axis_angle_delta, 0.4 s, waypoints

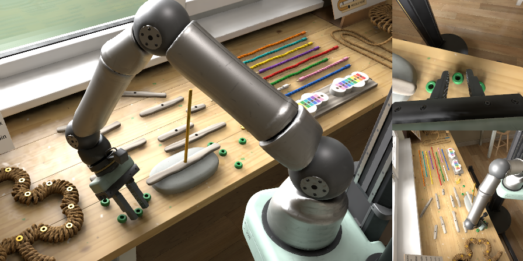R 349 -198 777, -47 50 -73, 73 68 0, 32. Base. Camera 449 481 1617, -24 -72 -65, -96 26 7

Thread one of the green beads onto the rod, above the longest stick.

position: 0.0 0.1 -0.1; gripper: 0.0
base: 0.0 0.0 0.0
